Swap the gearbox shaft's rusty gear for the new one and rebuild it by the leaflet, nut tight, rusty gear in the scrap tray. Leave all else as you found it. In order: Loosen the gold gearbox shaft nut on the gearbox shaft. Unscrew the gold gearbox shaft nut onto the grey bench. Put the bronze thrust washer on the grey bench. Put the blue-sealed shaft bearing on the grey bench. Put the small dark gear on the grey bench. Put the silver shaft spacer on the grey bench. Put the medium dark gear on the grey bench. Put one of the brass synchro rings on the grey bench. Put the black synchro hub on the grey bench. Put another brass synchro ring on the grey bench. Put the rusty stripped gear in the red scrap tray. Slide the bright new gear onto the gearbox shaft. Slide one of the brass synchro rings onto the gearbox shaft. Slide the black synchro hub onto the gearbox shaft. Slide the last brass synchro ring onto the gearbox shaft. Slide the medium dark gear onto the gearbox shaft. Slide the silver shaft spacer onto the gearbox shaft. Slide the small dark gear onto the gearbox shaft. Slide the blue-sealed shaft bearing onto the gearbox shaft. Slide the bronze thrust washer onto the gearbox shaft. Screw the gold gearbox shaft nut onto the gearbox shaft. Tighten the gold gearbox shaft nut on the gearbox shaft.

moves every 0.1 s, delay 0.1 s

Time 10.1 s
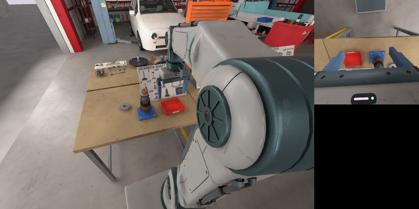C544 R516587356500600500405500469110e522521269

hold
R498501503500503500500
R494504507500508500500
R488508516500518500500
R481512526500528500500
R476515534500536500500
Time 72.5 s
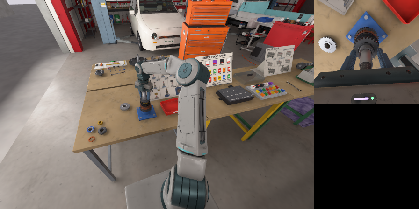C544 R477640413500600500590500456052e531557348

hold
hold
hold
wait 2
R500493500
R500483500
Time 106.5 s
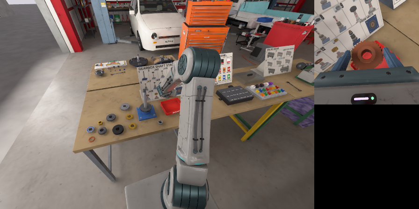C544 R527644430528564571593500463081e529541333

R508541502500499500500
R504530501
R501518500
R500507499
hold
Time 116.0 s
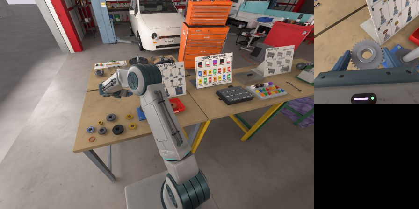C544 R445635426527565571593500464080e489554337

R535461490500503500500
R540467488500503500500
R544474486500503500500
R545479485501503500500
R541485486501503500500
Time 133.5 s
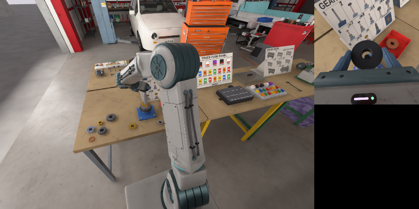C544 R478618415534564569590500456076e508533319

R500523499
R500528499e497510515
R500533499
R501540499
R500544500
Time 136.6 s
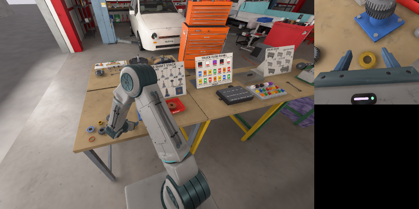C544 R455669382521564574596500472073e484553334

R501501500
hold
hold
hold
R500504500
R500509500
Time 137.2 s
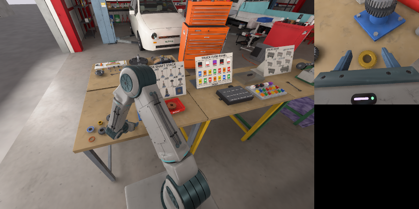C544 R455670382521564574596500472073e483554335

R500514500
R500516500
R500515500
R499510500
R500505499
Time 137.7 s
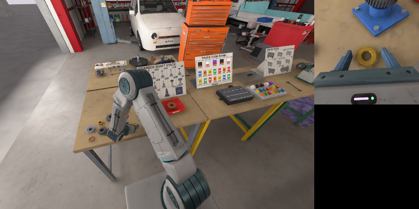C544 R455677382521564574596500472073e480559338

hold
R500500500
R500500500499500500473
R500500500
hold
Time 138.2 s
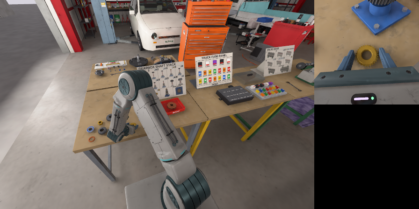C544 R455678382521565573596500472056e479560338

hold
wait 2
R500492500
R500483501
R502469503e516477489
R505457506500502500500
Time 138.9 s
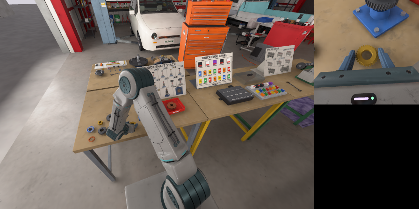C544 R455673382521565573596500472056e481558337

R508450509501503500500
R508447511501503500500
R509446513500503500500
R509446514500504500500
R510447515500504500500
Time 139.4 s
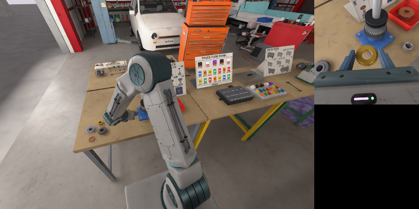C544 R460646388525564572595500468056e493541325

R511448517500504500500
R515452522501504500500
R520457528501504500500
R524466535500504500500
R526473539500504500500
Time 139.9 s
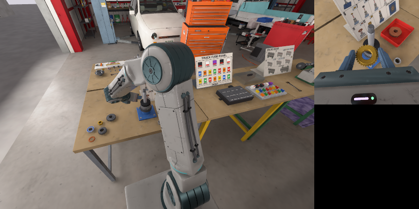C544 R468621399530565570592500461056e504531313

R525480537500503499500e512503510
R521487531501502500500
R514499520501502500500
R506508509
R501507503
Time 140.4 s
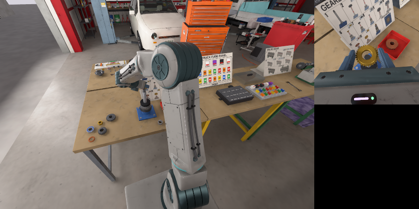C544 R478615415534564569590500456056e509532317

R500502500
hold
hold
R499505500
R500511500
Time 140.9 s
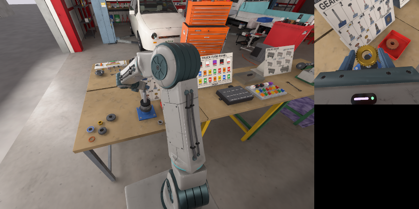C544 R478616415534564569590500456056e509533319

R500518500
R500521500
R500524500
R500528500
R500536500
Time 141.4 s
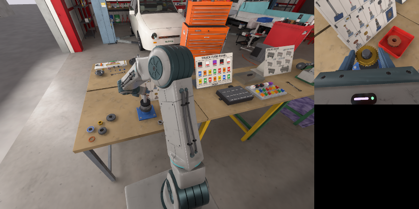C544 R478627415534564569590500456057e507536323

R500542500
R500537500
R500529500
R500520500
R500512500
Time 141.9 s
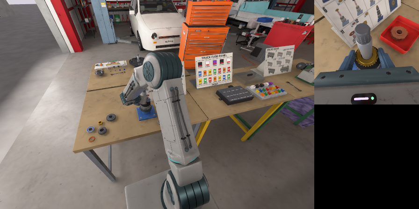C544 R478645415534564569590500456056e502543332

R500505500
hold
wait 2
R500500500499500500517
hold
hold
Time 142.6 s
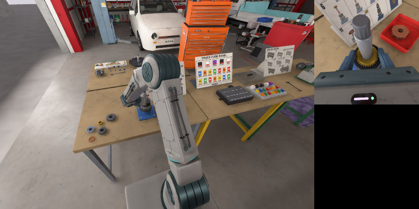C544 R478647415534564569590500456058e501545334

hold
R500499499
R498497495
R494494489
R486491482
R478491477500498500500e496493490
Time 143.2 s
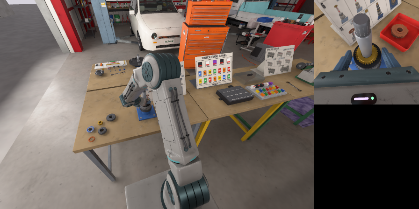C544 R477646413534564569590500456073e501544332

R467500481500496500500
R458511488500495500500
R453519494500495500500
R451520495500494500500
R452519495500493500500
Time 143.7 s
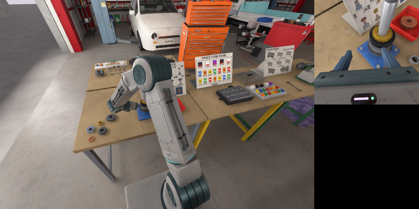C544 R459648405529564571593500462073e493547332

R451518496500493500512
R451517496500493500500e476524509
R450517495500493501500
R451516495500494501500
R451516495500494500500
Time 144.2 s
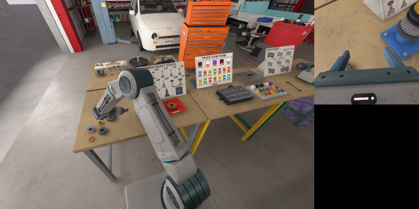C544 R432658403520565574597500474085e479559337

R456518496500494500500
R463520497500494501500
R478518498
R491515499
R498508500
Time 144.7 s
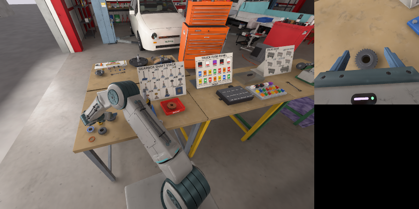C544 R411668401513565575599500483085e467572337

hold
R501500500
Re502501503
hold
hold
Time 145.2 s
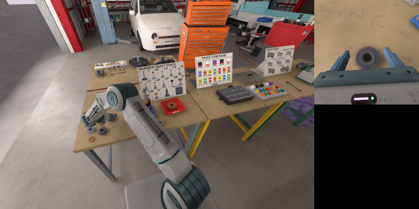C544 R411670401513565575599500483085e466573338

R499504500
R500508500
R500513500
R500515500
R500513500
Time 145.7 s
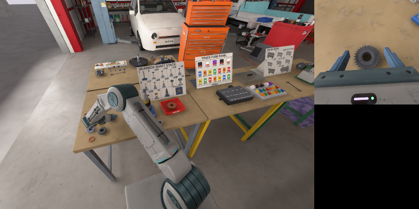C544 R411673401513565575599500483085e465576339

R500510500
hold
hold
hold
R501500500500500500473
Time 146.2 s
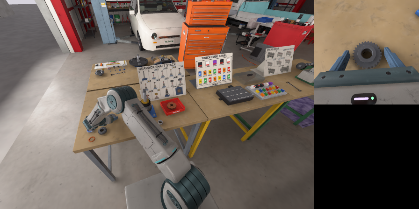C544 R411678401513565575599500483085e464579339

hold
hold
hold
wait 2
R500494500
R502486501
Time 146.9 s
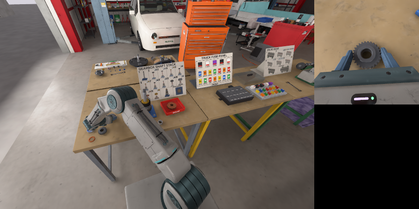C544 R411678401513565575599500483069e464579339

R508472502501501500500
R515462503501502500500
R524459505500503500500e523469497
R531460506500504500500e527469498
R535461508500505500500
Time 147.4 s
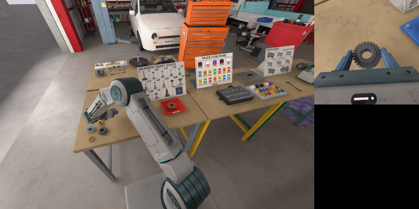C544 R419661403515565575598500480069e471567338

R534460507500505500500
R534461507500505499500
R535461507501505499500
R535461508501505500500
R535460507500505500500
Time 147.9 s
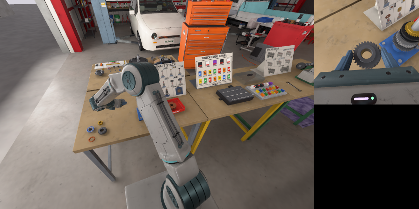C544 R437641407522564573596500472069e485551333

R535461507500505500500
R536463508500505500500
R539466509500504500500
R542469509501504500500
R544473509501505499500e524486487
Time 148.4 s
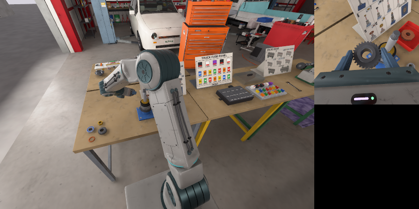C544 R457622411528565571593500464069e499539324

R543477509500505499500
R539483508500504500500
R532489506500503500500
R519499504500502500500
R509507502
